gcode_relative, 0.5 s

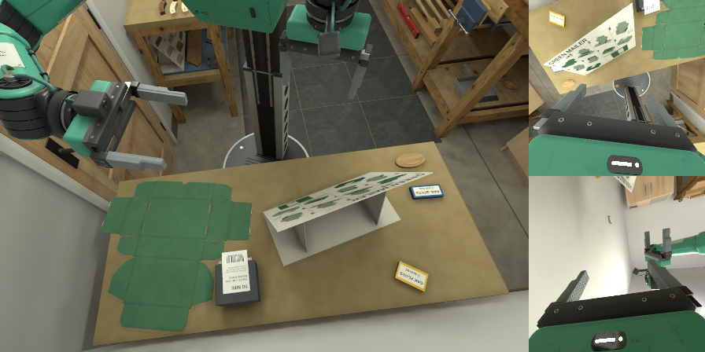R 595 117 569, -21 97 -14, -98 -21 0, 110. L 401 302 525, 0 0 -100, 0 -100 0, 110. Base. Camera 772 350 876, -42 -20 -89, -33 94 -6

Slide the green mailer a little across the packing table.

T1 G91 G1 X65.4 Y-11.5 Z-33.3 A24.6 B74.2 C-0.5 S110.0
